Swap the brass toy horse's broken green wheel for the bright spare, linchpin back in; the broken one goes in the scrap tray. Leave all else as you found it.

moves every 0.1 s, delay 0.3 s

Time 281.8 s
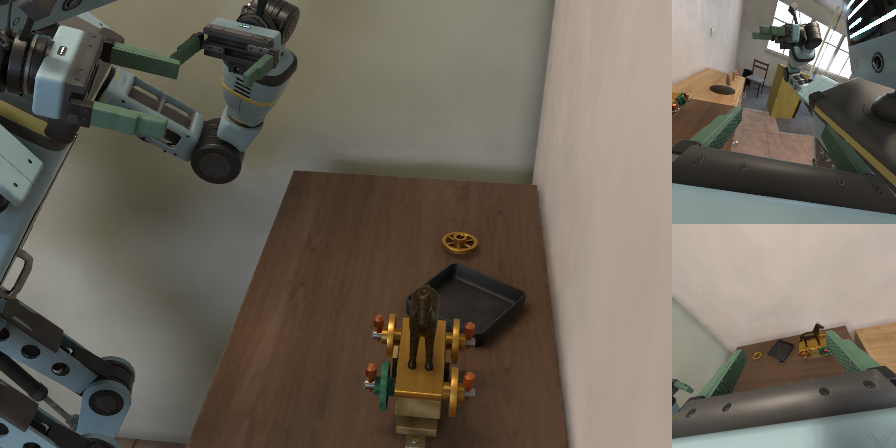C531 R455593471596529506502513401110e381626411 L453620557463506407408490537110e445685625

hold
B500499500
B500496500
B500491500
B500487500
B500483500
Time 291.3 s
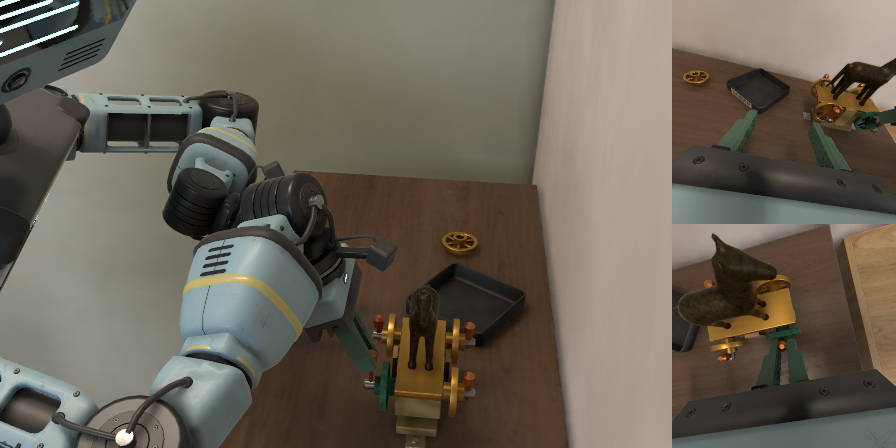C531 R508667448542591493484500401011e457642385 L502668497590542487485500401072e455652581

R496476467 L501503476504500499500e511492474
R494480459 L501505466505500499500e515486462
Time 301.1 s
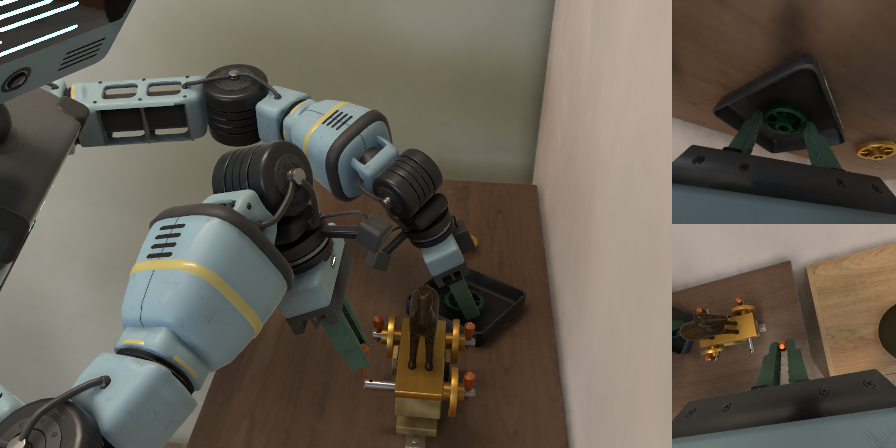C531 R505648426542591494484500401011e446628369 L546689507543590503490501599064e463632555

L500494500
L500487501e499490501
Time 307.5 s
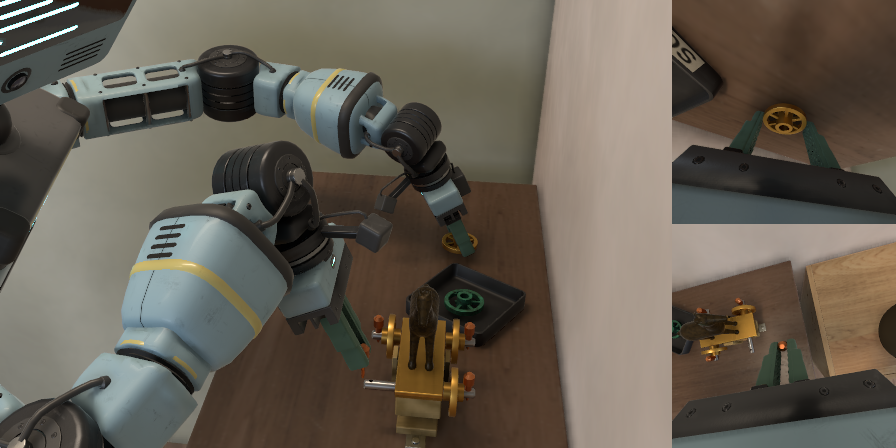C531 R505648426542591494484500401011e446628369 L550690549542591507482500598056e457633579

L500473500
L500474500
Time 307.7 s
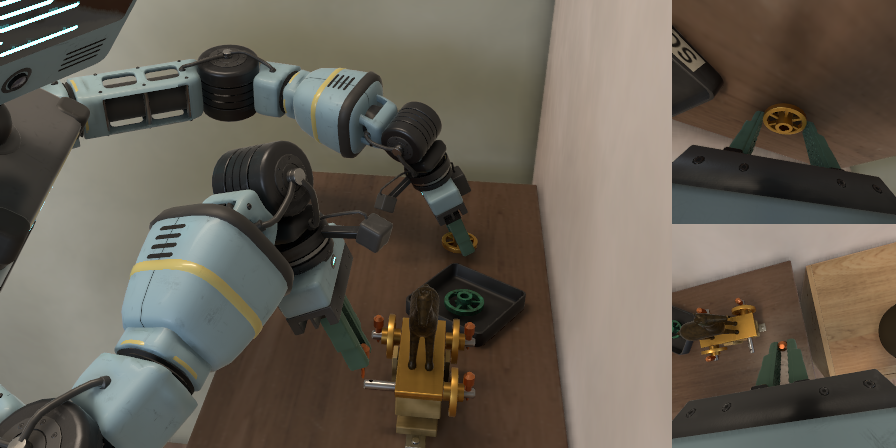C531 R505648426542591494484500401011e446628369 L550689549542591507482500598056e457632579

L500478500499499500500
L500487500495490500500
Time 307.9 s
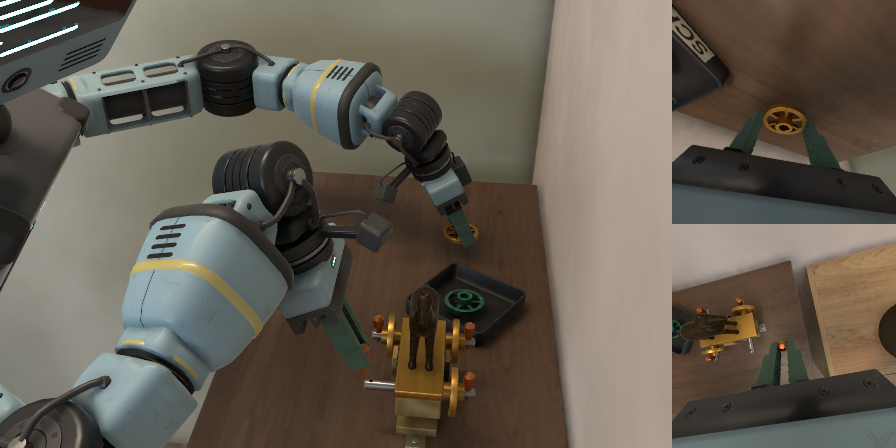C531 R505648426542591494484500401011e446628369 L550684549542591507482500598056e457630579

L500495500490479498500
L500500500487470497500
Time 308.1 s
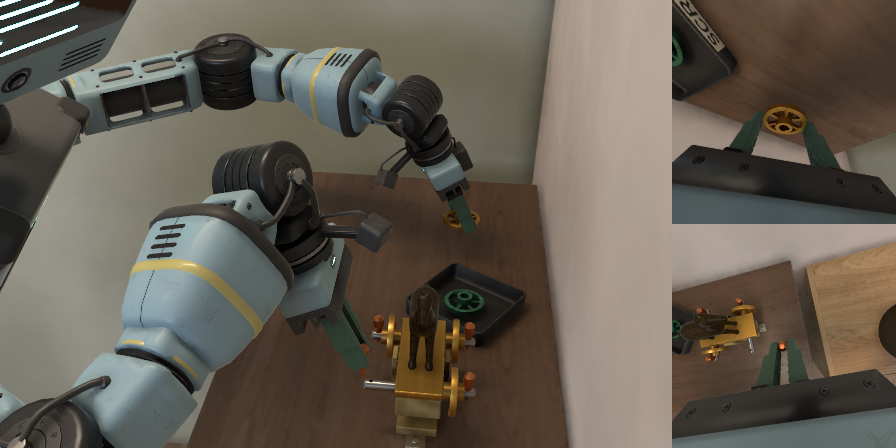C531 R505648426542591494484500401011e446628369 L550678549542591507482500598056e457627579

L500500501484464497500
L500500500483462497500
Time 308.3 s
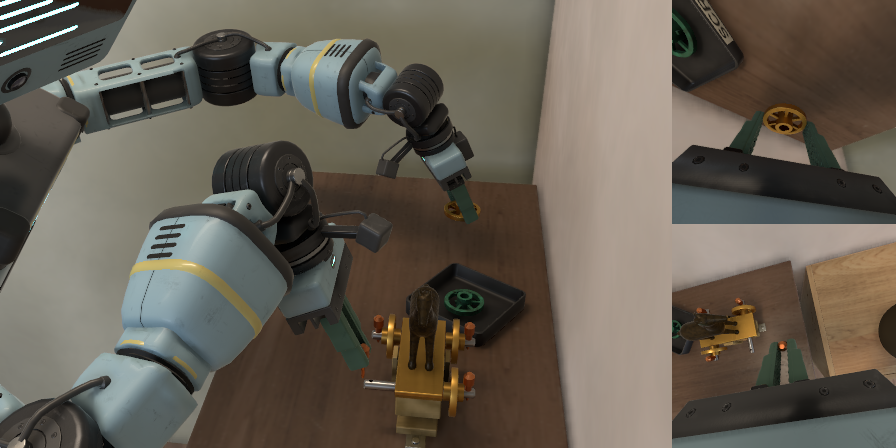C531 R505648426542591494484500401011e446628369 L550675549541591507476504597056e457626578

L500500500483462497500
L500500499482462497500
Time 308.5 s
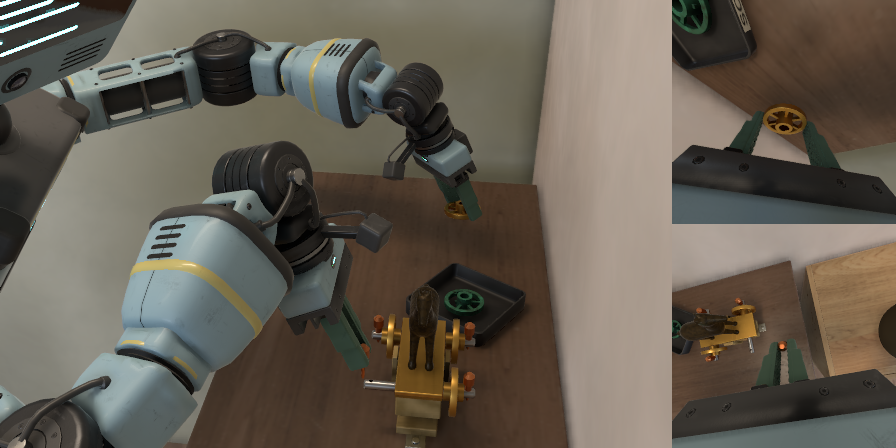C531 R505648426542591494484500401011e446628369 L550675549542591507455514588056e457626578

L500500500483463497500
L500500501486467497500
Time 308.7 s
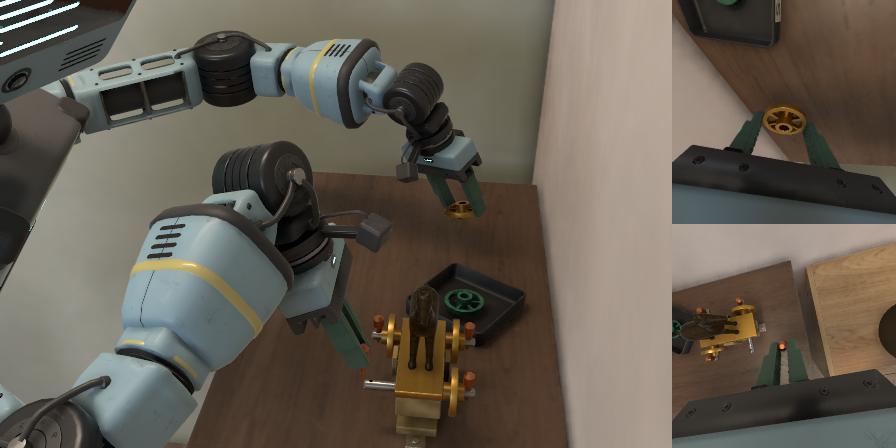C531 R505648426542591494484500401011e446628369 L550675550541591507432525569056e457627578

L499499499488474497500
L495498494491484498500e496495506
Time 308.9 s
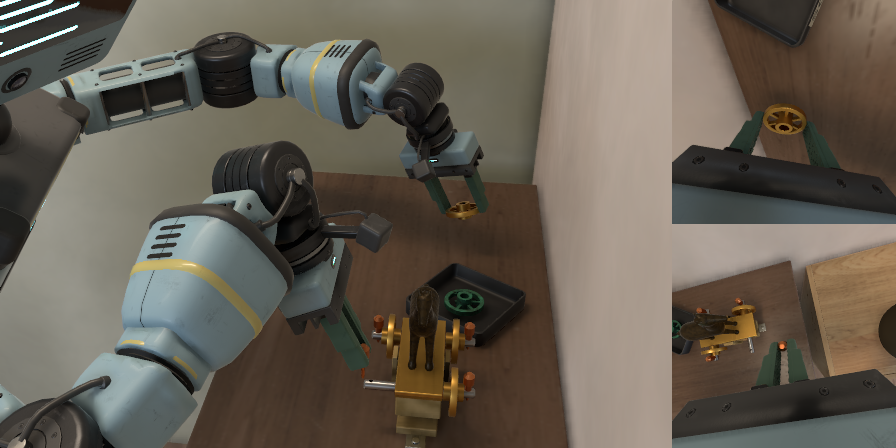C531 R505648426542591494484500401011e446628369 L550675549541591507420533550056e457627578

L489497488494492498500e496495509
L481494477494494496500e494497514
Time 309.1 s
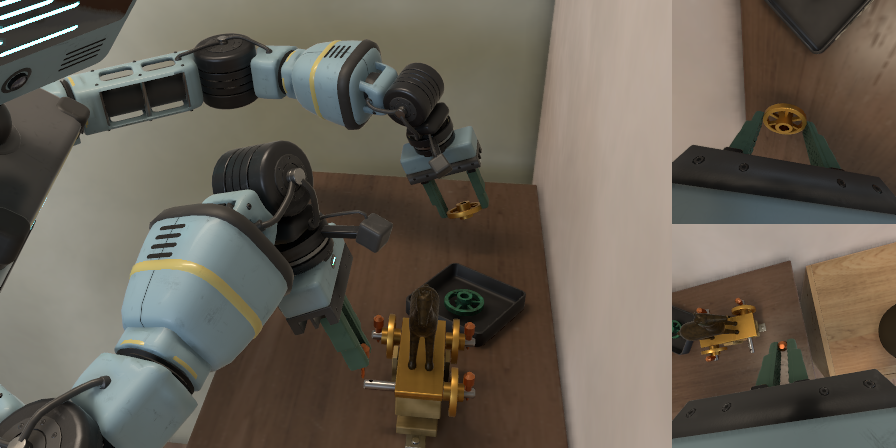C531 R505648426542591494484500401011e446628369 L550675550541591508410540516056e457628578

L475492469492493494500e493494516
L471491463491492494500e492493515
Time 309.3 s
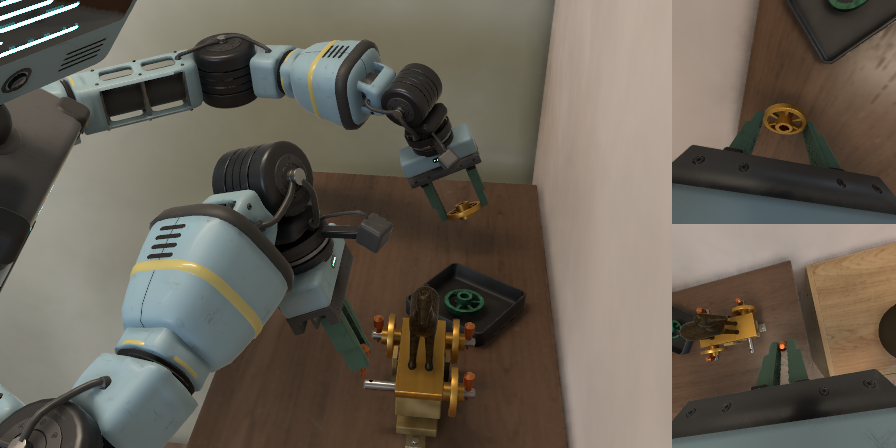C531 R505648426542591494484500401011e446628369 L549675549542591507409542503056e457627579

L470493460490491494500
L470495458490491494500
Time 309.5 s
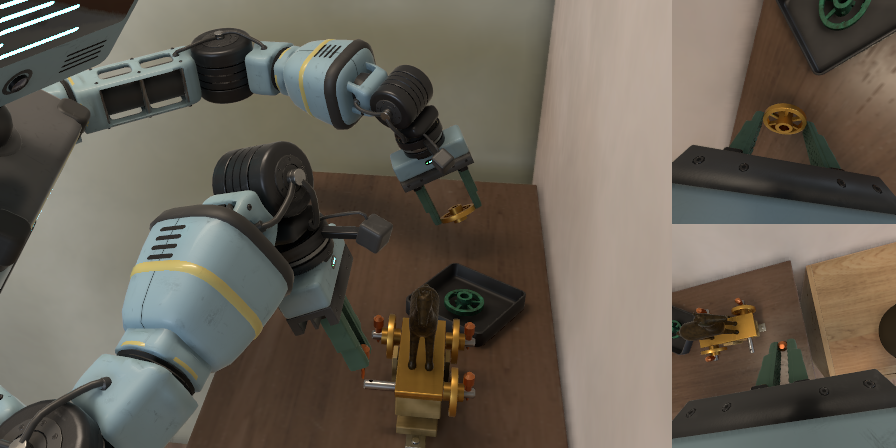C531 R505648426542591494484500401011e446628369 L545674544544590504411545495056e455626582

L470495458490492494500
L471495457490492494500
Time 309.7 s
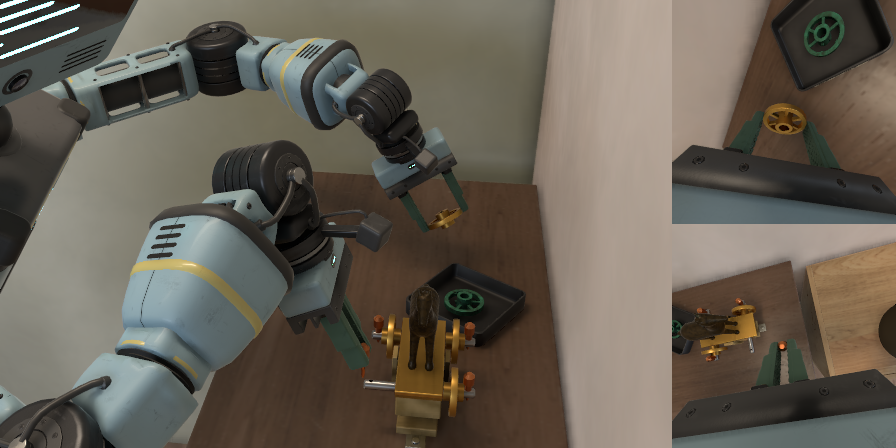C531 R505648426542591494484500401011e446628369 L539671536549587501414548486056e453625586

L471496457490491494500
L472497457491491494500
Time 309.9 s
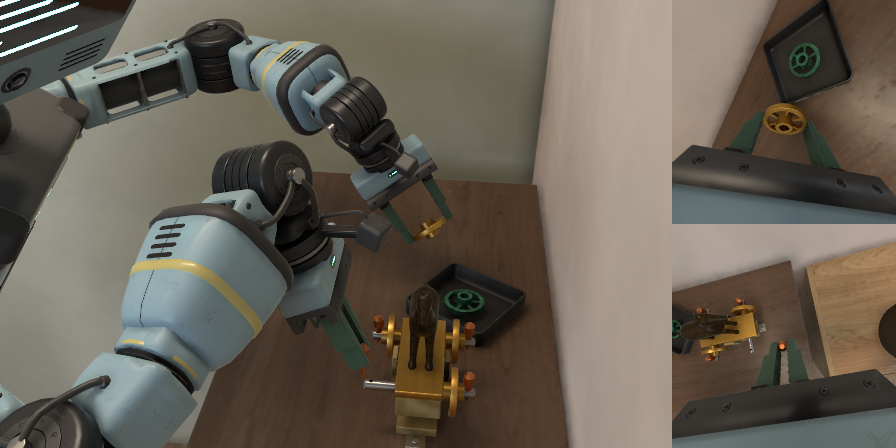C531 R505648426542591494484500401011e446628369 L532670526553585498417551477056e453624587

L474498457491491494500
L474500455490491493500
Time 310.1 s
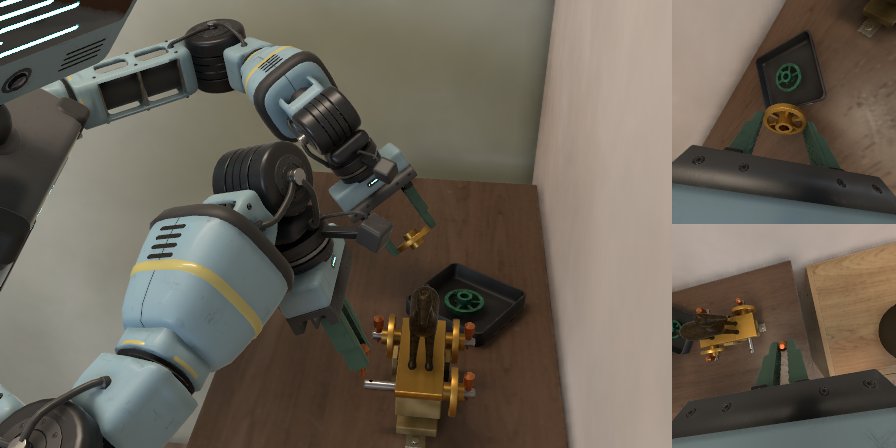C531 R505648426542591494484500401011e446628369 L525669517557582495421553468056e453624586

L475500455490491493500e511503472
L476501455489491493500e511502466
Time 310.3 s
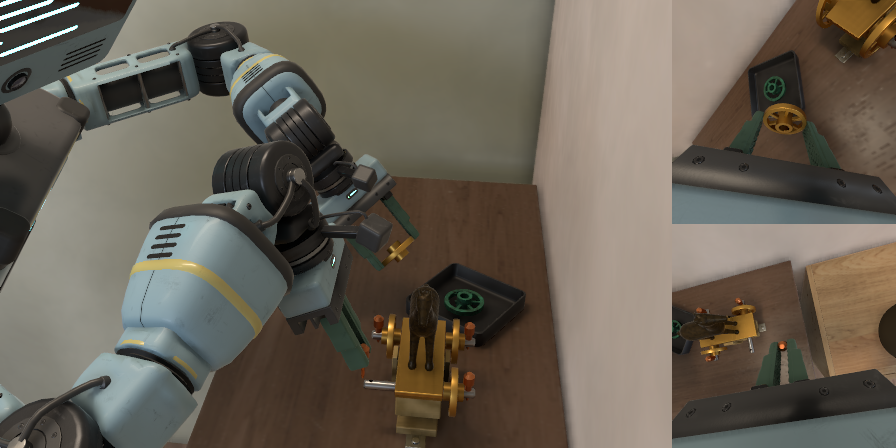C531 R505648426542591494484500401011e446628369 L519668508561579493426554459056e455625582

L477501455489491493500
L478503455489490493500
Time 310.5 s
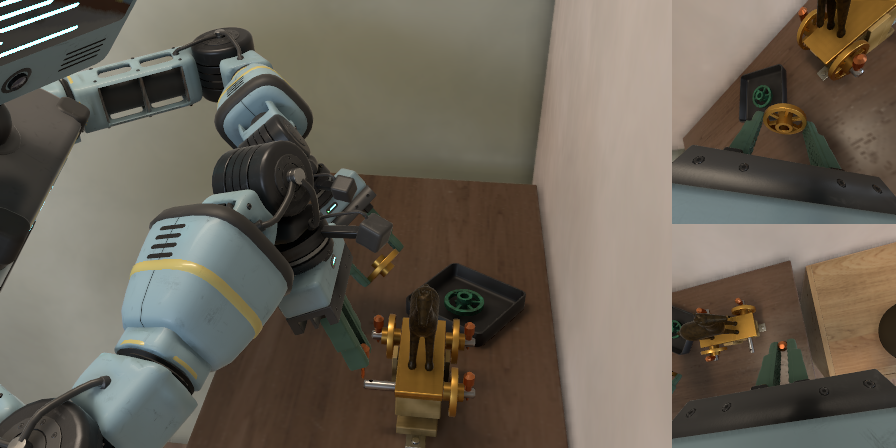C531 R505648426542591494484500401011e446628369 L513668498566575492432554450056e457626577

L481504455488490492500
L485505457488490492500
